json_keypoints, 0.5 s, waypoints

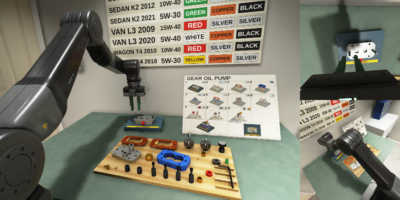R 757 1 104, -1 0 -100, 9 -100 0, 25. Base. Camera -94 -308 410, 93 25 -28, 24 -97 -5
{"arm": {"points": [757.5, 0.9, 223.7, 754.9, 23.6, 103.7, 758.8, -21.7, 103.6]}, "base": [0.0, 0.0, 0.000]}

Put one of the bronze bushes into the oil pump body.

{"arm": {"points": [706.0, -70.8, 273.0, 704.4, -48.1, 153.1, 707.0, -93.4, 153.0]}, "base": [0.1, 0.0, 0.000]}
